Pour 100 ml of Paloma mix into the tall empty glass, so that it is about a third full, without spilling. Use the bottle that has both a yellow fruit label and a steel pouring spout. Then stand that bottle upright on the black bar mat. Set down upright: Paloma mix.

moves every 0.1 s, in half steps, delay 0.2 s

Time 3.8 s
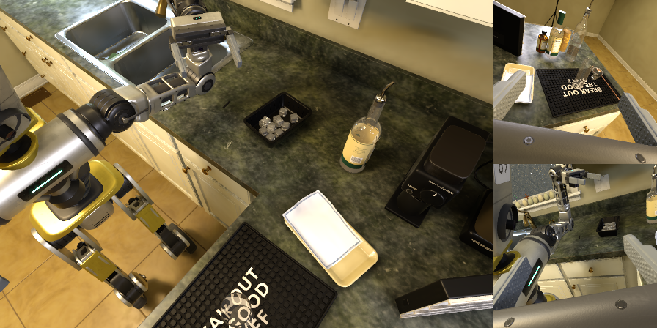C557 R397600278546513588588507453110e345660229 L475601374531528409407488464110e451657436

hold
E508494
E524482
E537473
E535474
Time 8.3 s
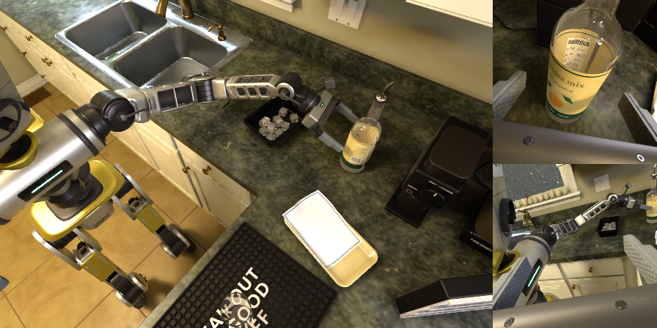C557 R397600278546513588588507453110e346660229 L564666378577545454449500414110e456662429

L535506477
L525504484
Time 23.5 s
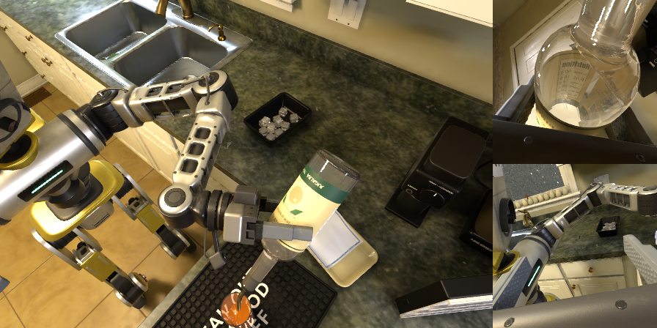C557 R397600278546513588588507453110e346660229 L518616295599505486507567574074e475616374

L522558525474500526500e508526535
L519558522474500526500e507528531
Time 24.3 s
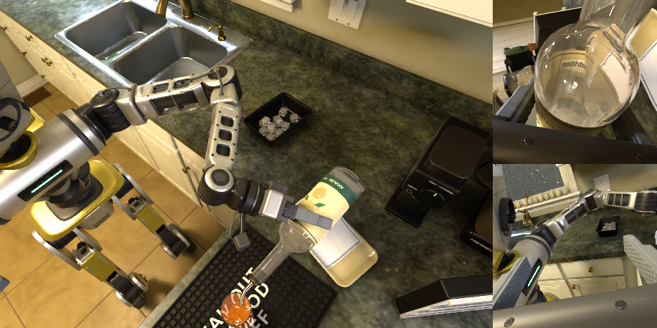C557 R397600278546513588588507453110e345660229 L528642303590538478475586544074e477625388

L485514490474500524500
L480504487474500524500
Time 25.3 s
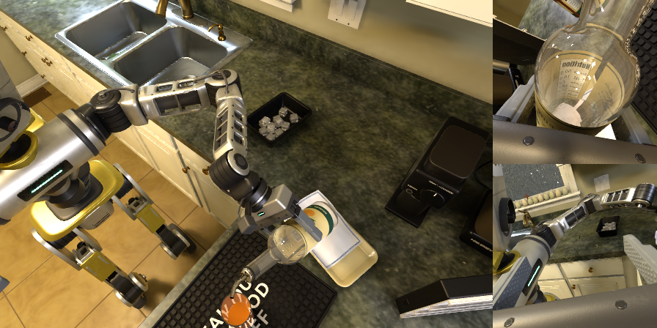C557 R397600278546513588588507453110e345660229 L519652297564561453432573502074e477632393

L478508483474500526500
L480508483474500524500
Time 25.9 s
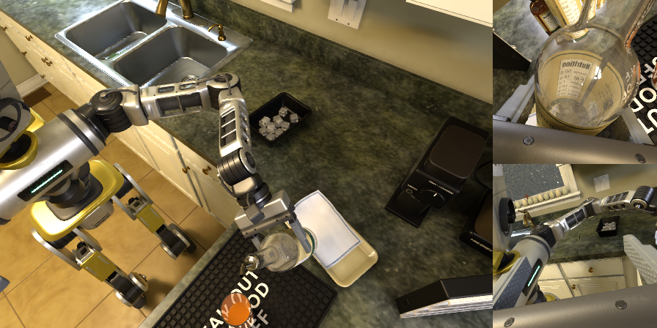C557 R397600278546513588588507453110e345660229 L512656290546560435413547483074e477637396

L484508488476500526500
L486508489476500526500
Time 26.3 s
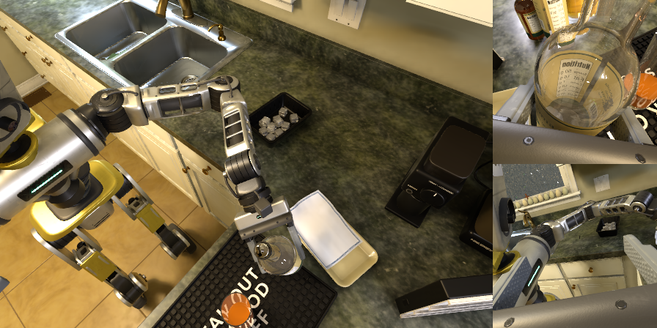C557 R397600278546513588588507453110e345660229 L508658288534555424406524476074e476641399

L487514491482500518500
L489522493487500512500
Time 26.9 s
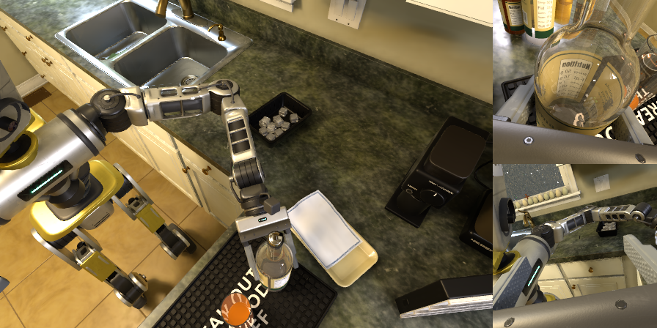C557 R397600278546513588588507453110e345660229 L505664285525545414404500473074e474647402

hold
L500502500501500502535
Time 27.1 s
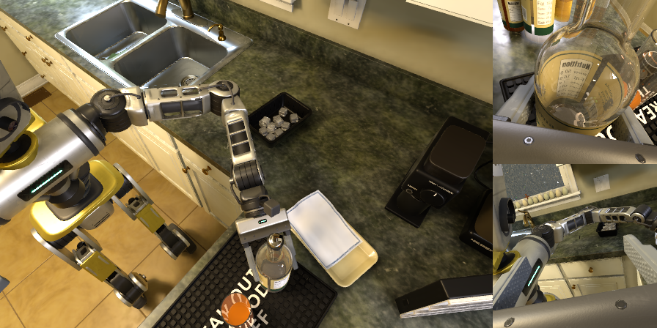C557 R397600278546513588588507453110e345660229 L505666285525545414404500473074e474647402

hold
L498502501500500500500
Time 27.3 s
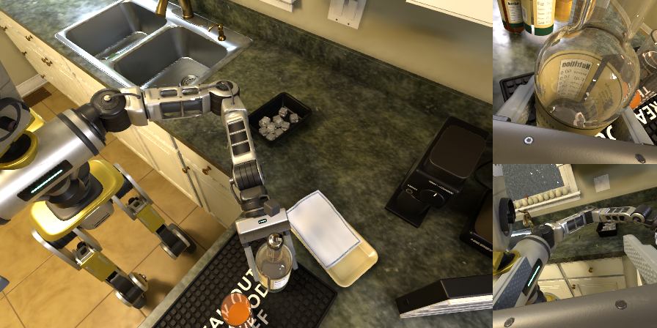C557 R397600278546513588588507453110e345660229 L505666285525545414404500473074e474647402

hold
L499502504
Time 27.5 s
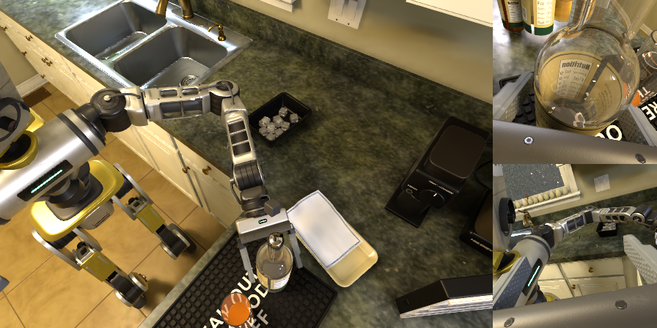C557 R397600278546513588588507453110e345660229 L505666285524545414404500473109e474647402

L495496518
L489488539
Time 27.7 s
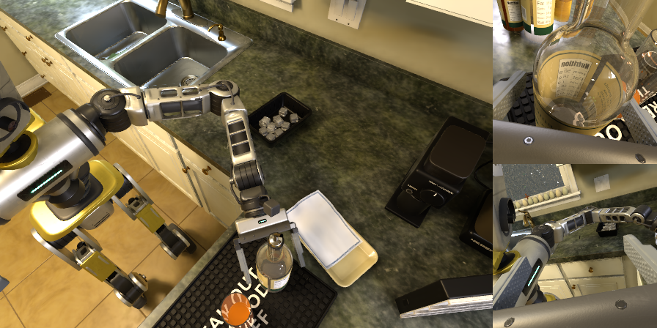C557 R397600278546513588588507453110e345660229 L505666285524545414404500473109e474647402

L484480559
L481476570
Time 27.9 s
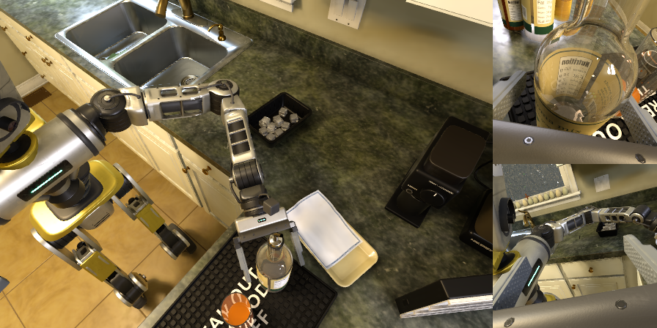C557 R397600278546513588588507453110e345660229 L505666286524545414404500473109e474647404

L478476573
L477476571
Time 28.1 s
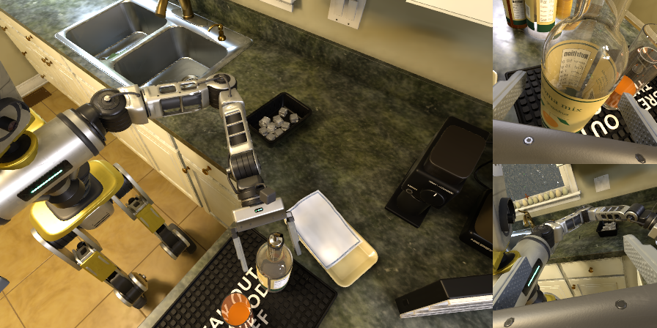C557 R397600278546513588588507453110e345660229 L503663293525545414404500472109e472646410

L481480562
L486484550
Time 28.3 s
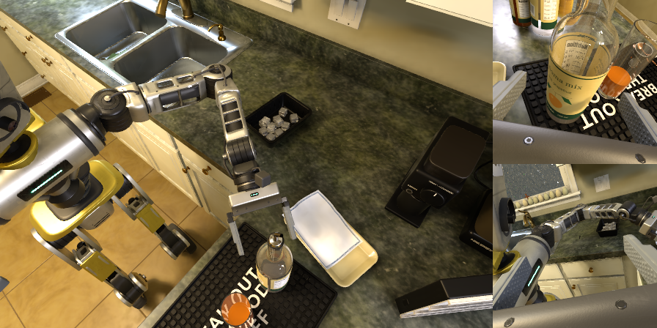C557 R397600278546513588588507453110e345660229 L501661301525545414404500472109e469643417

L491492528
hold
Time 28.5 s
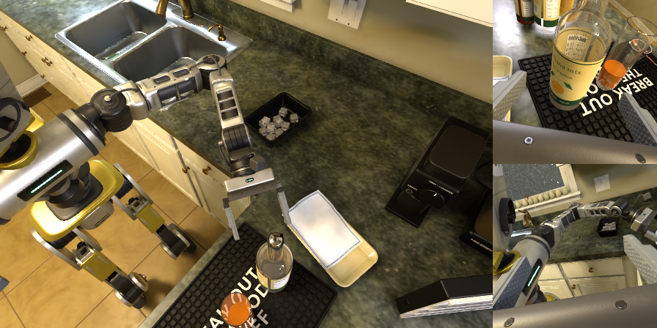C557 R397600278546513588588507453110e345660229 L499659306525545414404500472109e465641424

L500500500
hold
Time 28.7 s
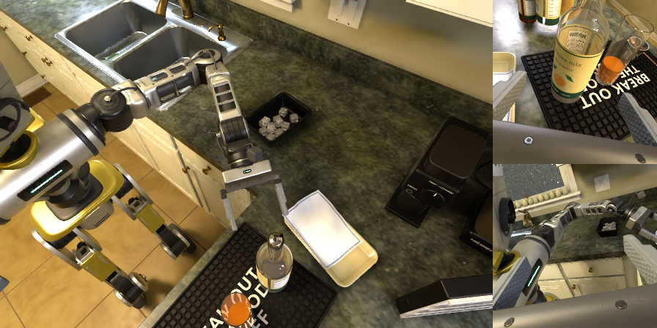C557 R397600278546513588588507453110e345660229 L497657311525545414404500472109e463639427

hold
hold
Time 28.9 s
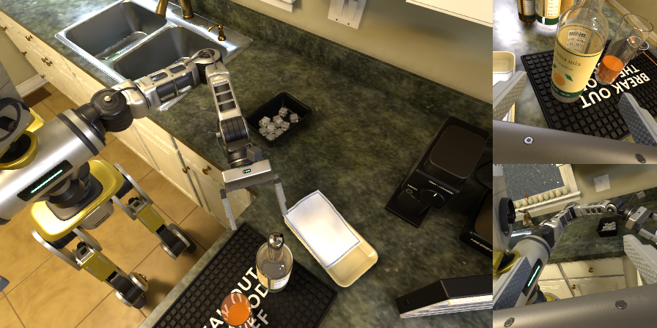C557 R397600278546513588588507453110e345660229 L497657311524545414404500473109e463639427

hold
hold
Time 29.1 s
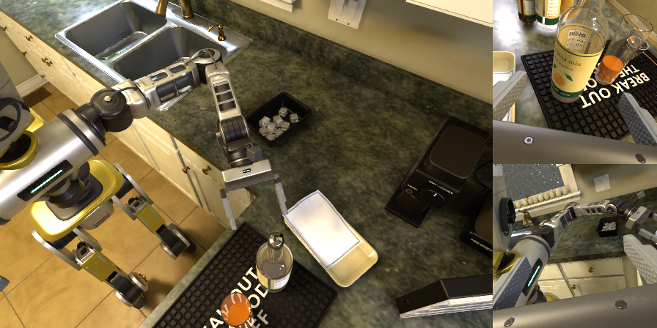C557 R397600278546513588588507453110e345660229 L497657311524545414404500473109e463639427

hold
hold
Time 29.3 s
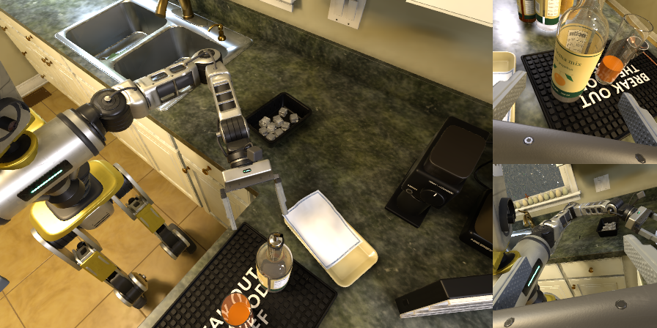C557 R397600278546513588588507453110e345660229 L497657311524545414404500473109e463639427

hold
hold
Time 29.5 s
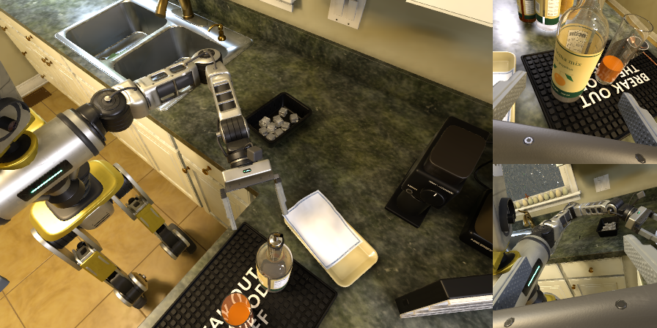C557 R397600278546513588588507453110e345660229 L497657311524545414404500473109e463639427

hold
hold
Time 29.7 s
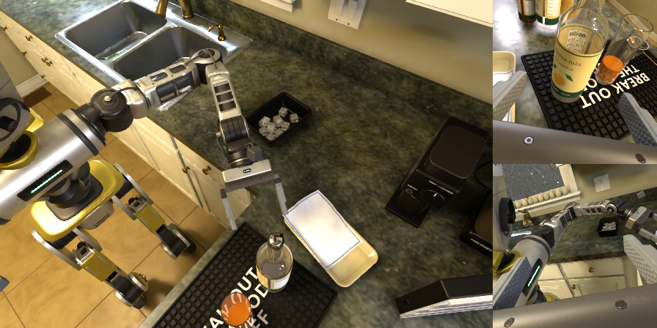C557 R397600278546513588588507453110e345660229 L497657311524545414404500473109e463639427

hold
hold
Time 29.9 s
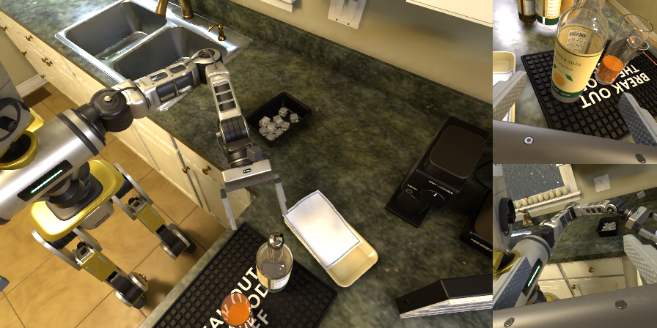C557 R397600278546513588588507453110e345660229 L497657311524545414404500473109e463639427

hold
hold
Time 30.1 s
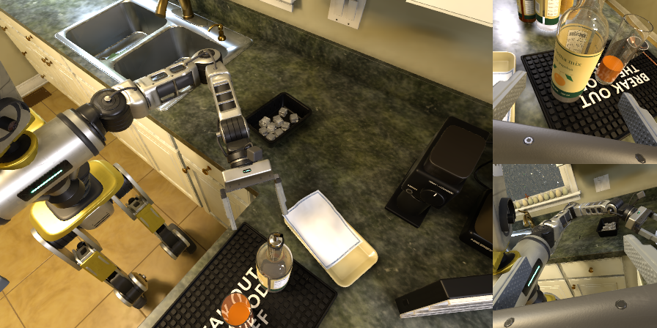C557 R397600278546513588588507453110e345660229 L497657311524545414404500473109e463639427

done
